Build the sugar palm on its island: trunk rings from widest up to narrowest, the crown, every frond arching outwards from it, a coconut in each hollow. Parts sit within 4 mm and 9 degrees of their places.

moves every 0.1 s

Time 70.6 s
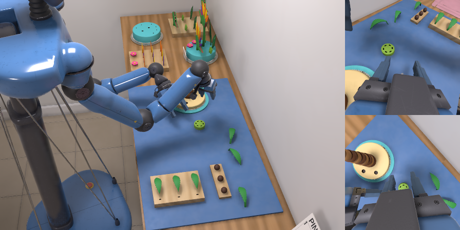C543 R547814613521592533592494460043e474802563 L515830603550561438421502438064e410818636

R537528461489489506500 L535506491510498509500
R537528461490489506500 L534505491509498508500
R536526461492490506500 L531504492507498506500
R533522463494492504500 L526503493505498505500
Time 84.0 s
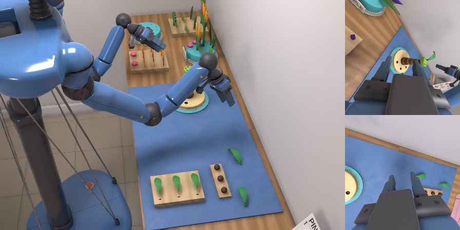C543 R565801586541591498556473421043e481795564 L491795685579560488540435435060e402818657

R512521447491479508500
R510521447492479508500
R509521446492479508500
R507521446493479509500
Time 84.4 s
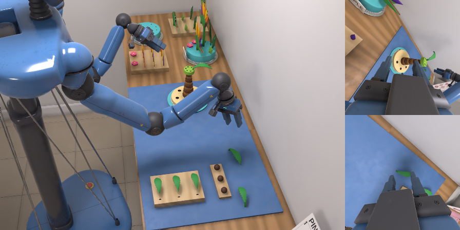C543 R570810562530595498581474447043e485795551 L491795685579560488540435435060e402818657

R506520445494480509500
R505519445495480509500
R503519445496480509500
R503518445497481508500
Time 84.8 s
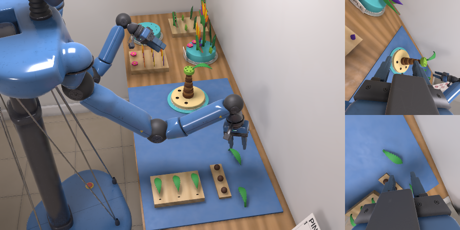C543 R572819538516599498596484476043e488793539 L491795685579560488540435435060e402818657

R503518444498481508500
R502518444498482508500
R502518445498483507500
R502517448499484506500
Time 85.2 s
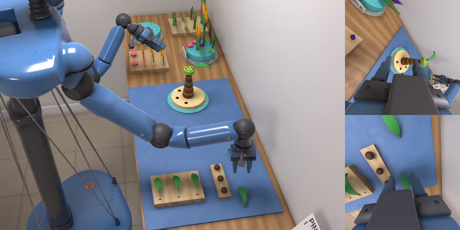C543 R573828514505600499600495502043e492788527 L491795685579560488540435435060e402818657

R501514456499487505500
R501510468499491504500
R501505480500494502500
R501501491
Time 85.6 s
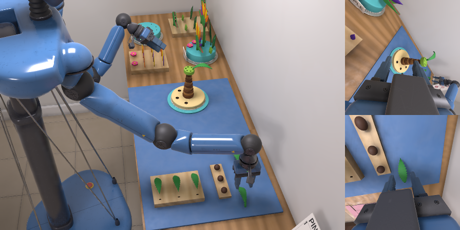C543 R573832501500600500599500515043e496781519 L491795684579560488540435435060e402818657

R500500498
hold
hold
R500504500
R500509500
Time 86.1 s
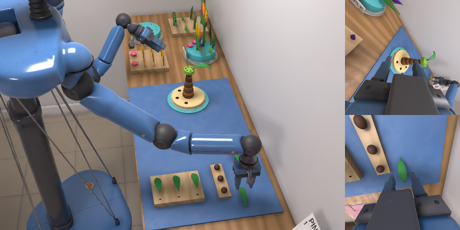C543 R573832501500600499599500515043e496781519 L491795685579560488540435435060e402818657

R500512500
R500513499
R499513500
R499512500500500500496
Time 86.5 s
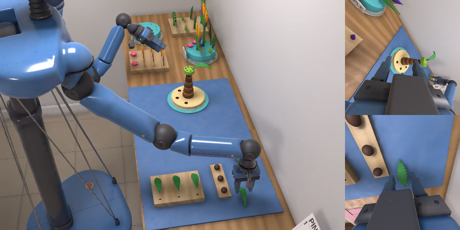C543 R573838501500600499599500515043e495781519 L491795685579560488540435435060e402818657

R500510500
R500507500
R500503500
R500501500500500499496
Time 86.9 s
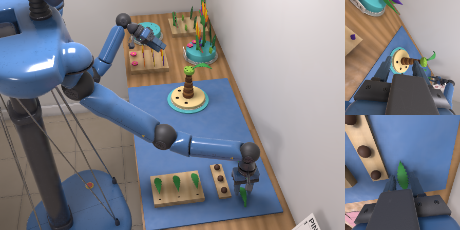C543 R573841501500600499599500515039e495781519 L491795685579560488540435435060e402818657

hold
R499500500500500500496
R500499500
R500499500500500500496
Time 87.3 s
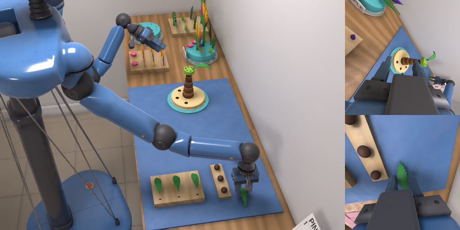C543 R573841501500600499599500515032e495781519 L491795685579560488540435435060e402818657

hold
hold
R500495500
R499490502500501500496
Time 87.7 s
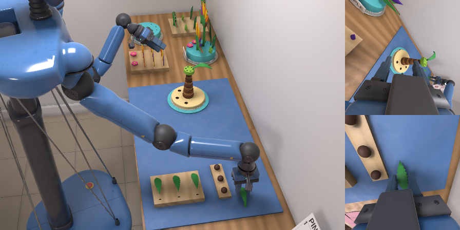C543 R573841501501600499599500515030e495781519 L491795685579560488540435435060e402818657

R498485511501502498500
R496483523502504496500
R494479536503506494500
R492476547505507493500
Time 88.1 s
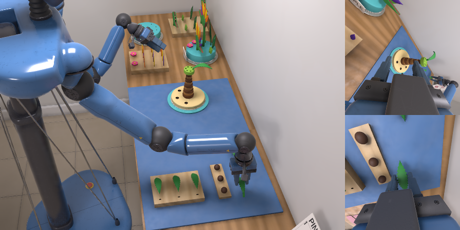C543 R572833510507600502599493509030e491789524 L491795684579560488540435435060e402818657

R491476552506508492500
R490477553506509492500
R489477554507509492500
R489477554508509492500
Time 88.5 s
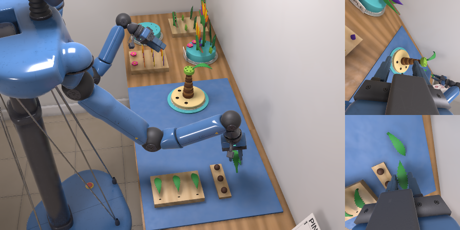C543 R567823533520598509598480495030e483799533 L491795685579560488540435435060e402818657

R489478554509509493500
R488479554509508493500
R487478554509508494500
R486478554509508494500
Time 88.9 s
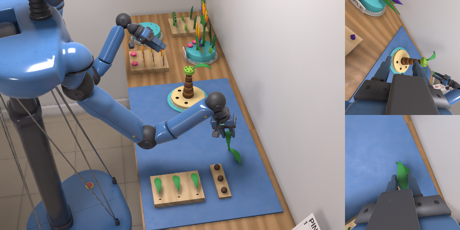C543 R562813557532593518594472479030e477804541 L491795685579560488540435435060e402818657

R484478553510508495500
R484478552510508497500
R483479552510508498500
R482479553511508499500
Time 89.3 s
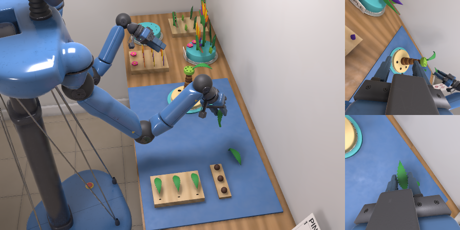C543 R556804577540588525589470465030e474805550 L491795685579560488540435435060e402818657

R481478553512508500500
R481478552512508501500
R480479552512507503500
R480479552512507505500
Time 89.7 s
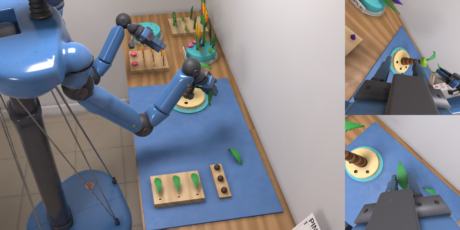C543 R546794604543583536583480448030e472804560 L491795685579560488540435435060e402818657

R479479552512507506500
R479480552511506507500
R479481552511505509500
R479482553510505510500
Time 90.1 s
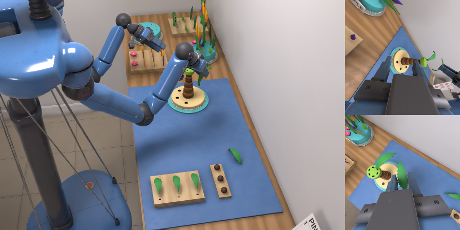C543 R537785626537581546579499438030e472799571 L491795685579560488540435435060e402818657

R480483554507505511500
R483487553503505511500
R491496550495503509500
R500505544488500505500
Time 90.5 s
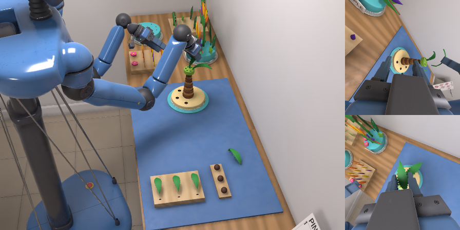C543 R530781650528585546573512433030e473789585 L491795685579560488540435435060e402818657

R506510531486498501500
R508513518487497498500
R506509507492498498500
R502503501
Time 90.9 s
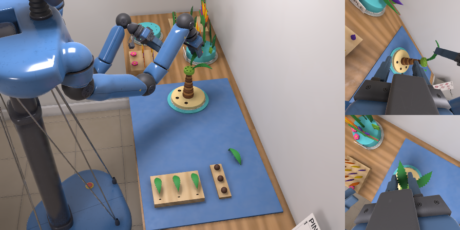C543 R533785660526591530575500434030e473779594 L491795685579560488540435436060e402818657

R500500499499500499500
R500500499
hold
hold
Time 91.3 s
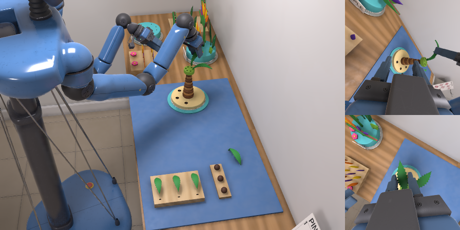C543 R533785659527592530575499434030e473779595 L491795685579560488540435435060e402818657

hold
hold
hold
hold
R501502500501499503500
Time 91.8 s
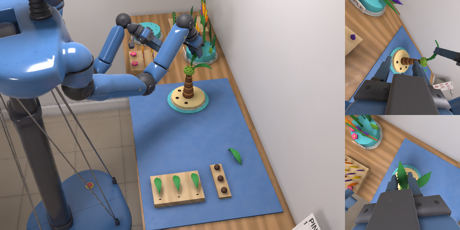C543 R533786660527592530575500434030e473779595 L491795685579560488540435435060e402818657

R502504500501497506500
R502504500501498505500
R502503500501499503500
R500504500500499502500
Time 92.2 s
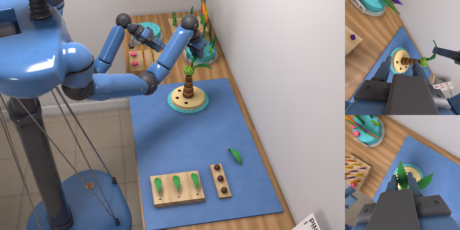C543 R534788660520593532577506436030e475777594 L491795685579560488540435435060e402818657

R499504500
R499505500
R499505499
R500505499500501500500
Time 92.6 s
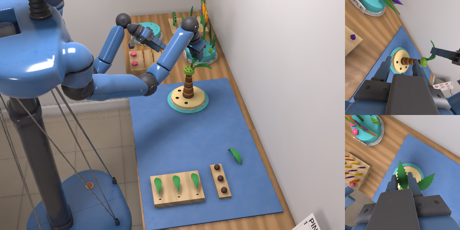C543 R533790659519593531577506436030e475778593 L491795685579560488540435435060e402818657

R500505498500503500500
R500504499
R500503499500502500500
hold
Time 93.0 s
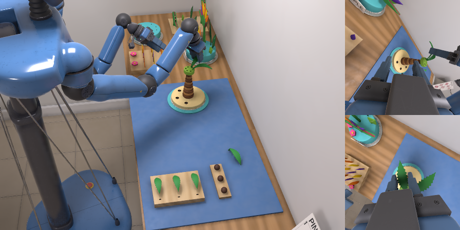C543 R533792659520593531575506434030e475780593 L491795685579560488540435435060e402818657

R500500500
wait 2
R500499500500500500510
R500499500500500500509
hold
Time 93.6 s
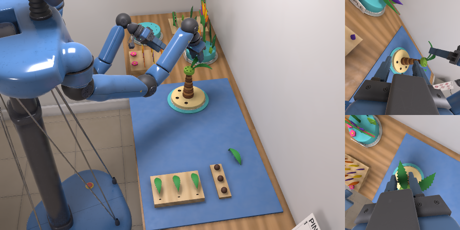C543 R533791659520593531575506434039e475779593 L491795685579560488540435435060e402818657

hold
R499499499
R498494498
R499489497
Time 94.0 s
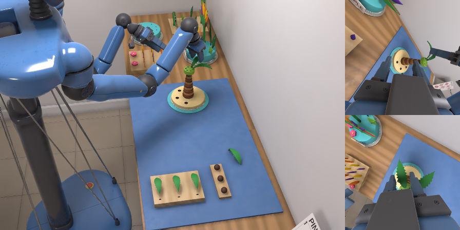C543 R533790659520593531575506434039e475779593 L491795685579560488540435435060e402818657

R505487493500503500500
R512489487500507500504
R524491476501514501500
R534495465501521503500
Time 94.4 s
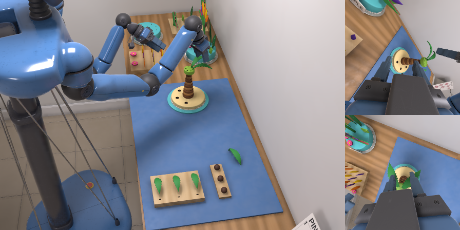C543 R541785651524593528563507423043e478777591 L490795685579560488540435435060e402818657

R537503457501525505500
R536511453501527506500
R532518451500528507500
R527523451499528507500
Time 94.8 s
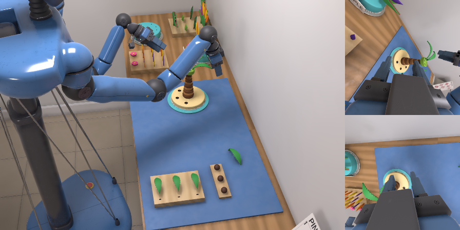C543 R556791630524595518526512404043e485777582 L491795685579560488540435435060e402818657

R523526450498528506500
R520528449497528506500
R517528448497528505500
R515528446496528504500
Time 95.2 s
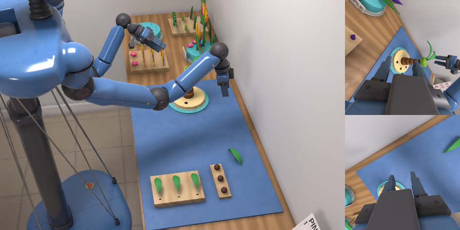C543 R565804608521598505482509402043e488781573 L491795685579560488540435435060e402818657

R512527446496527504500
R510527446496527503500
R509527445496527501500
R508526445496525500500
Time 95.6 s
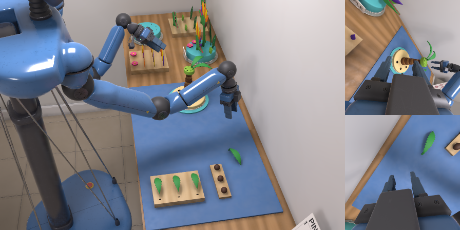C543 R569814586516598493448503415043e489785564 L491795685579560488540435435060e402818657

R507526445496524500500
R506526445496524499500
R505524446496523497500
R504522450496521497500
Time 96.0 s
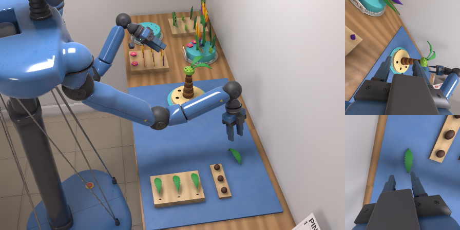C543 R572826562513597482421500439043e489790554 L491795685579560488540435435060e402818657

R503517461497516498500
R502512473498511498500
R501506486498505498500
R500502495
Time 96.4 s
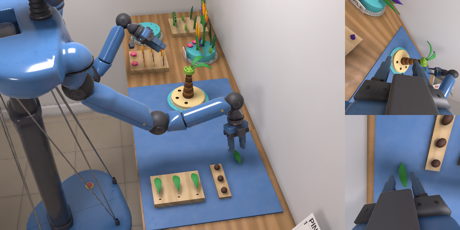C543 R573832549512596476411500454043e488792549 L491795684579560488540435435060e402818657

R500499500500500500500
R500499500
hold
hold
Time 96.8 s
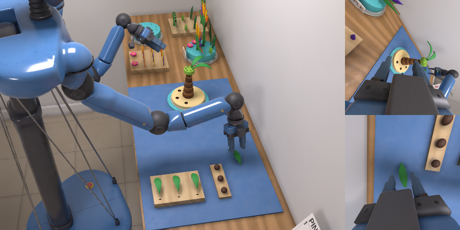C543 R573832549512596476411500454043e489792549 L491795685579560488540435435060e402818657

R500504500
R500508500500501500500
R500511500
R500512500
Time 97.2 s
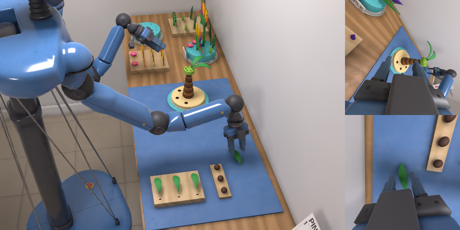C543 R573835549512596476411500455043e488792549 L491795685579560488540435435060e402818657

R499513500
R499512500500500500496
R500510500
R500507500
